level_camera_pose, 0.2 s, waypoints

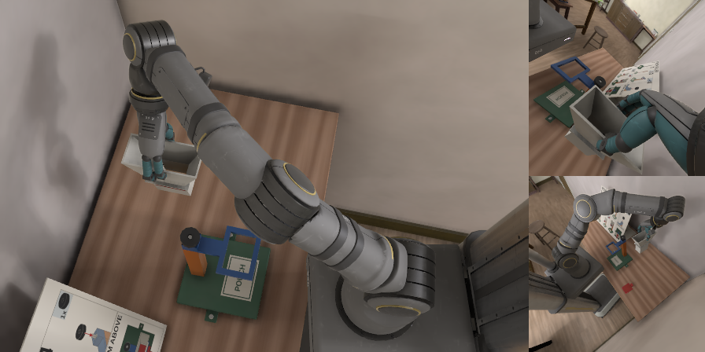R -143 868 415, 8 99 6, -23 8 -97, 51, tips 13 7 105, 18 69 105, 4 70 105. Base. Camera 1166, 3 91 40, 100 -3 0
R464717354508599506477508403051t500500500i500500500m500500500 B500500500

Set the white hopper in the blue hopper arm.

R472713353508599509499510400036t501517499i500489499m500493499
